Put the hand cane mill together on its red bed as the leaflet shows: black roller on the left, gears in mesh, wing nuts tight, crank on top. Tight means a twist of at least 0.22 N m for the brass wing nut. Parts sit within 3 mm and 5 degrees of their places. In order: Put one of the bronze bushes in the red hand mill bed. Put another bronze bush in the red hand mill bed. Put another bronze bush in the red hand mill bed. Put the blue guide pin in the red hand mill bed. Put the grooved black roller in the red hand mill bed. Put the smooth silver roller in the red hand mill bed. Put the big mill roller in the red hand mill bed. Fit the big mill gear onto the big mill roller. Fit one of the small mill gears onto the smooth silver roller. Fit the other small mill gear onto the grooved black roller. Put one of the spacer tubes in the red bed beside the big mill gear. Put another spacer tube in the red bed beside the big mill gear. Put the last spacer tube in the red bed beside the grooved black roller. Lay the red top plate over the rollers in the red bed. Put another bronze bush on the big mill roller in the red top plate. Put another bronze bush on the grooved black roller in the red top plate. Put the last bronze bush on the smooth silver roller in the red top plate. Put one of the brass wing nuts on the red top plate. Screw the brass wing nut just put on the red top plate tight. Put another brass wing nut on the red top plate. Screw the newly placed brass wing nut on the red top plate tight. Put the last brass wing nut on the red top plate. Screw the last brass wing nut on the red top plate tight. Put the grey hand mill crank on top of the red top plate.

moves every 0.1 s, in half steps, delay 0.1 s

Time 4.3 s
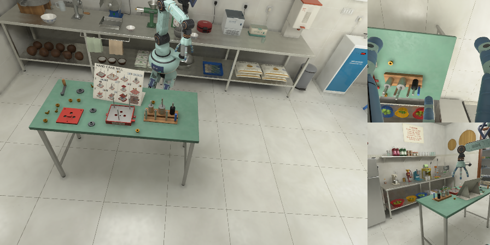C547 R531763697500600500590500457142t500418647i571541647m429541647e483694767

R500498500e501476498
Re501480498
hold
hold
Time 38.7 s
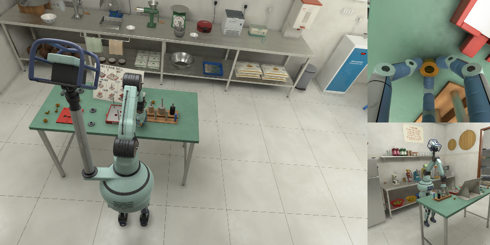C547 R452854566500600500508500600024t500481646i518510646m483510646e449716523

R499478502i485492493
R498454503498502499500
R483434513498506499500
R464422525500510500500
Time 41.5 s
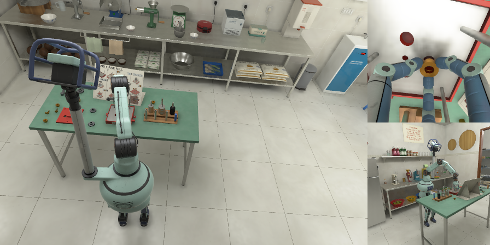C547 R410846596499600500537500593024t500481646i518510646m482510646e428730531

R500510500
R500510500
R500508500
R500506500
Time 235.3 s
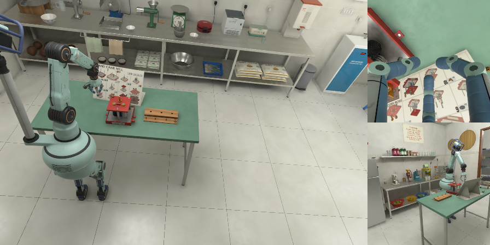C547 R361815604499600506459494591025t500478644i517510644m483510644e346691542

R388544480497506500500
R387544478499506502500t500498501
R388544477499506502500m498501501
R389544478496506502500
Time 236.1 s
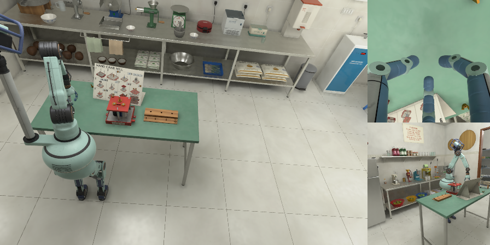C547 R312834595501600503468498595036t500474647i522513646m477513647e330696552

R388544480496506502500
R395542480499506502500
R409538482499504502500
R432528487499504502500
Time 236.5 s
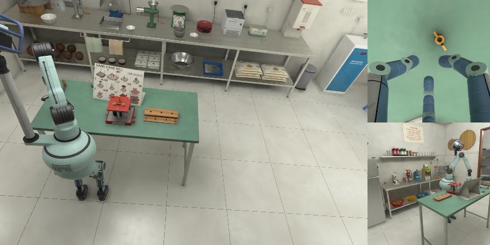C547 R289843590501600501473500596036t500474647i522513646m477513647e316703559

R459518492
R482508497
hold
R500500500
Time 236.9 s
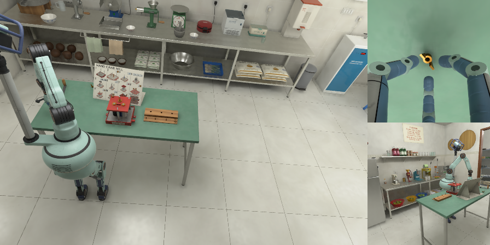C547 R281846589501600500474500597036t500474647i522513646m477513647e309707561

hold
R502504501499496502500
R506514502499486502500
R507524500499482502500
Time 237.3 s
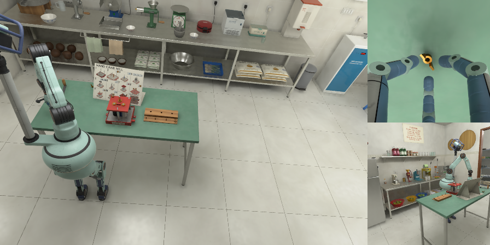C547 R281847589500600500471500596036t500474647i522513646m477513647e309707561

R504532501500488500500
R500534500t500505500i496498500m505497500
R500528500
R501518498t500505500i496497500
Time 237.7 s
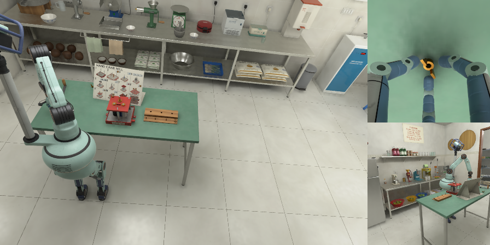C547 R282854589500600500464500593032t500476647i521513646m479512647e306711565

R500508500t500505500i496497500m505497500
Rt500505500i496497500m505497500
Rt500505500i496498500m505497500
Rt500505500i496498500m505497500
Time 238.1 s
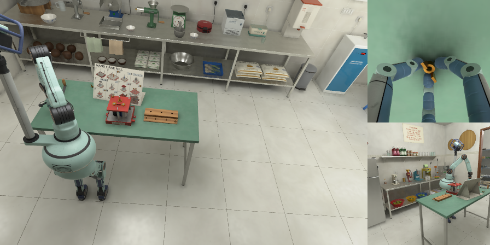C547 R282855589500600500465500593020t500483647i516509646m485509647e305713566

Rt500505500i496498500m505497500
Ri500500499m505497500
Rt500503498i496498498m504498497
Rt500506497i491495496m508496495
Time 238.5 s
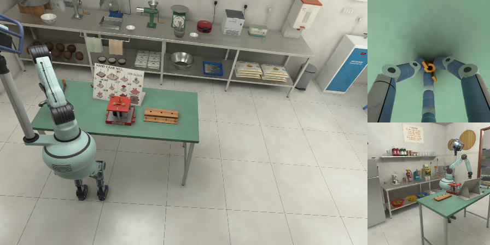C547 R282855589500600500465500594015t500486648i516509647m487507648e306713566

Rt500509495i487493493m512494492
Rt500508496i488493494m511494494
R503492500
R510472500
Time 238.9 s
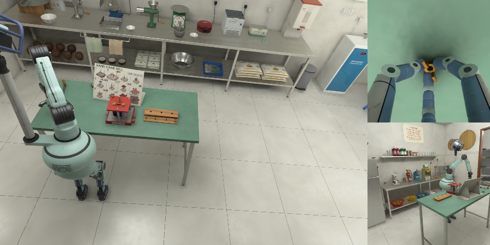C547 R282855589500600500464500593013t500487646i514508646m488506646e305713566

R528454503500504500500
R558450508500506500500
R586452511500506500500
R601452515500508500500
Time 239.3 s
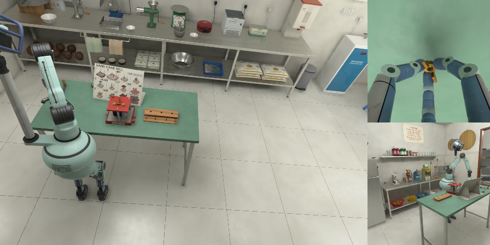C547 R291846590500600500467500594013t500487646i514508646m488506646e313706562

R607454514498508499500
R609456514498508499500
R608458515498508499500
R608458515500506497500m511496494
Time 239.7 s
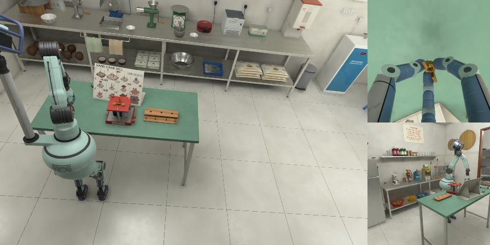C547 R315836593498600499473500596013t500487646i514508646m488506646e328698556

R608456515500506497500
R609456514500508497500
R609456514500508500500
R609456514498508499500
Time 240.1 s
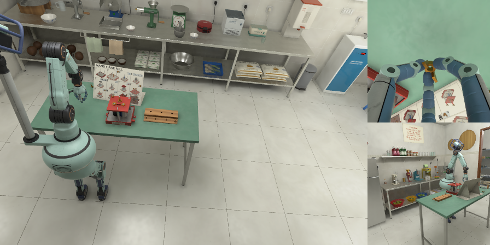C547 R338826596498600499478500598013t500487646i515508646m489506646e339693548

R611456515500508497500
R610458516500508497500
R608458515500506497500
R609458514500506497500
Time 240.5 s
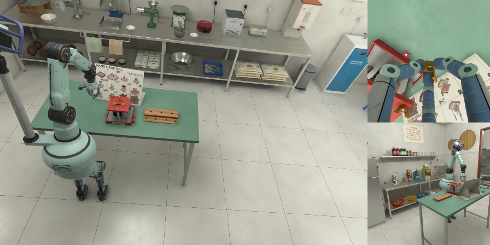C547 R362816599498600500484500599013t500487646i515508646m489506646e345691543

R609458514498508499500
R611460515498508499500
R613464516498508499500
R613468516498508499500
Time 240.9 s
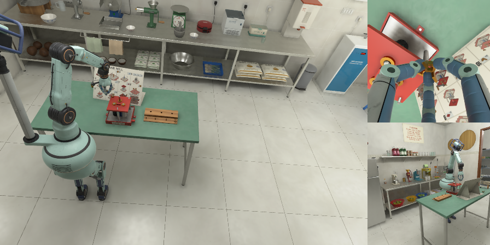C547 R386807602497600499489500599013t500487646i515508646m489506646e351692543

R614476514500508497500
R612494513500508497500
R608516512498508499500i488494494m511497495
R596538511500506500500
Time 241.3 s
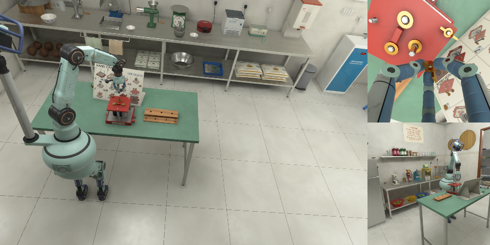C547 R411804605497600499495501600013t500487646i515508646m489506646e362696549

R579550511501506498500
R554542508
R532526504500502497500
R514512501
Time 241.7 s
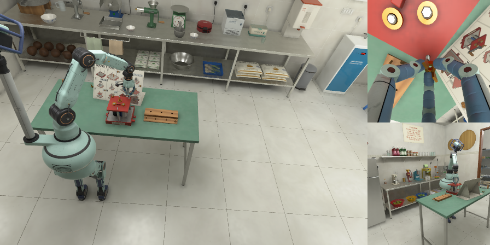C547 R426812607497600499499501600013t500487646i515508646m489507646e374705556

hold
hold
R499500502
hold
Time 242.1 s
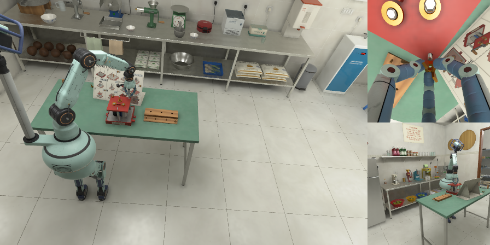C547 R427813607498600499499501600013t500487646i515508646m489507646e375706557

R494502498
R491504496499500502500
R494506495
R498508499
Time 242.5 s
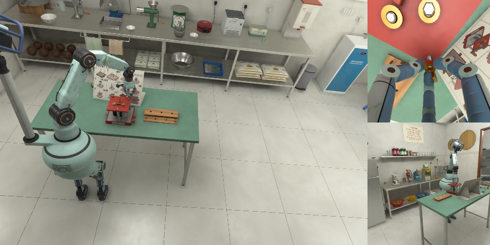C547 R426814606497600498499502600013t500487646i515508646m489507646e375706557

R500510500
R500510500
R500512500
R500512500
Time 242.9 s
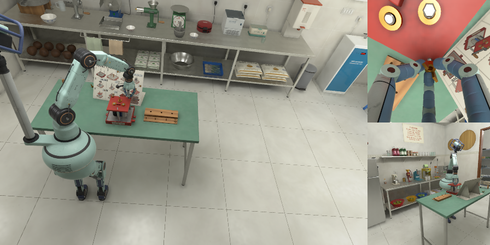C547 R426816606497600498499502600013t500487646i515508646m489507646e375706557

R500512500t501507496i487495493m510496495
R500510500
R502506501
R500500500
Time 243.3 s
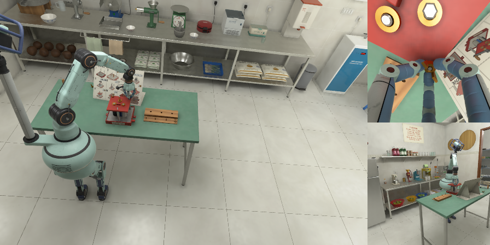C547 R426818606497600498499502600012t500487646i514509646m489507646e376707558

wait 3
R502500501
hold
Rt501507497i489494494m508497496
Rt500503499i495497498m504499499
Rt500499500i501500500m499500500
Rt500497500i502502500m498501500
Rt500496500i503503500m496502500
Rt500486500i511507500m487508500
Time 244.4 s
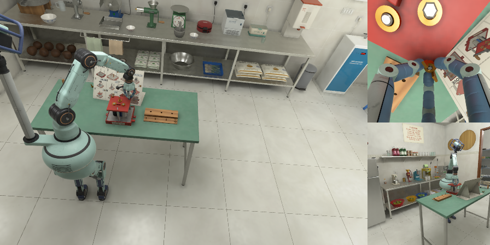C547 R426818606497600498499502600017t500484646i516510646m488507646e376707558

Rt500486500i512507500m486508500
Rt500489500i508504500m489506500
hold
hold
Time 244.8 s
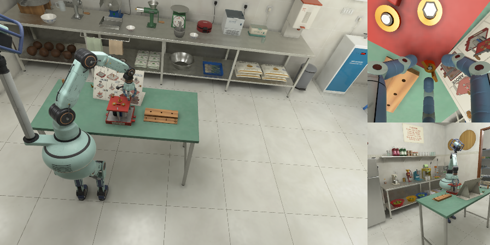C547 R426818606497600498499502600044t500470646i527516646m475515646e376707558

hold
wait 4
R499498502504500498500
R498496503508500496500
R499492504510500497500
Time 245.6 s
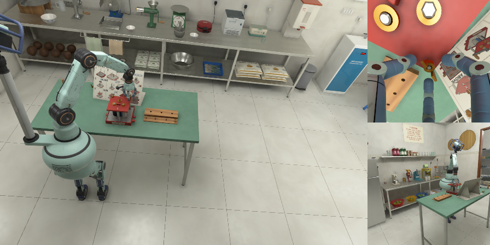C547 R426818606498600500499500600045t500470646i527516646m474515646e376707558

R500490507508500499500
R500490507508500499500
R500490507506500499500
R484492515504504501500
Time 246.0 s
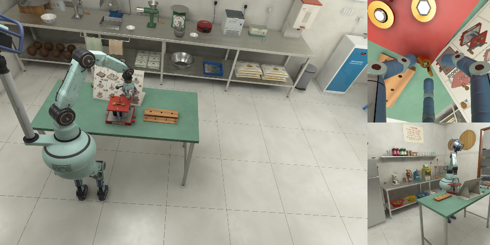C547 R426816608500600507499493600045t500470646i527516646m474515646e374705555

R464498528503506500500
R472500544500506500500
R497500558500508500500
R531502545500508500500
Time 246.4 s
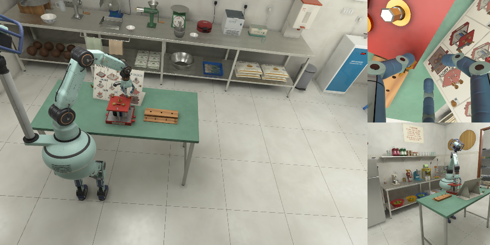C547 R421815615500600507503493600048t500466647i527516646m474515646e372704557

R557502520500508500500t500505499
R557502483502508501500
R540502450502506501500
R503500442501506498500
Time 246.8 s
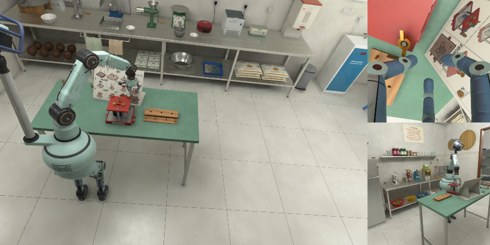C547 R431815616500600508510492599043t500472646i527516646m474515646e378709560

R466500452501506498500t500498501
R446500482500508500500t500497501
R444500518497508500500t500496501
R468502546497508500500t500496501
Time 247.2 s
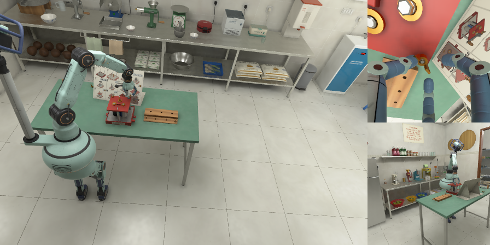C547 R424815609501600508515492599044t500471646i527516646m474515646e374704555

R502502561500508500500
R536502546500506500500
R559502518502506501500t500503499
R556500482502508501500t500504499
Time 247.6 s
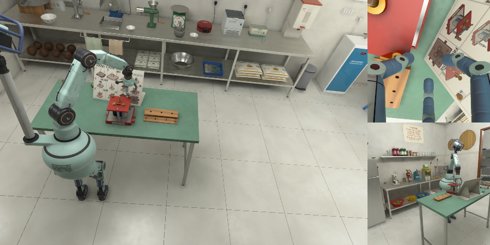C547 R427815619501600507520493598048t500466648i527516646m474515646e375708560

R538500449501508498500t500503499
R501500441501506498500t500501500
R464500451500506500500
R447500484500508500500t500498501
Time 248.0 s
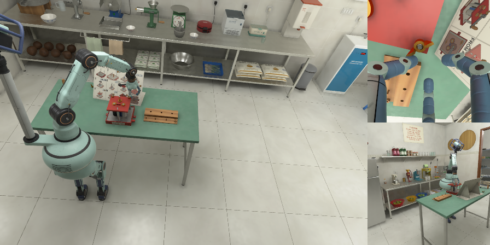C547 R431815610501600508526492596043t500473646i527516646m474515646e377707557

R445500521500508500500t500496501
R470502547497508500500
R503502560499508502500
R537502545500506500500
